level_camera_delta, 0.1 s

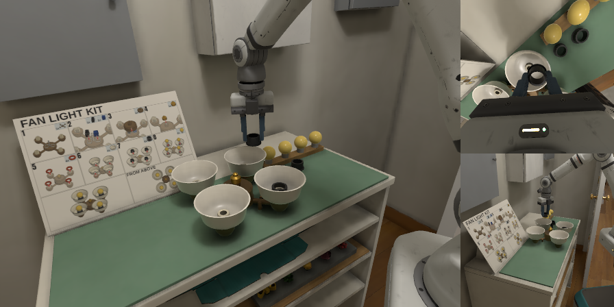R 45 280 691, 0 100 0, 100 0 -7, 35. Base. Camera 429, -3 43 90, 100 7 0

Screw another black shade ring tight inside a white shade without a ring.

R477505490500463501490 B500500500
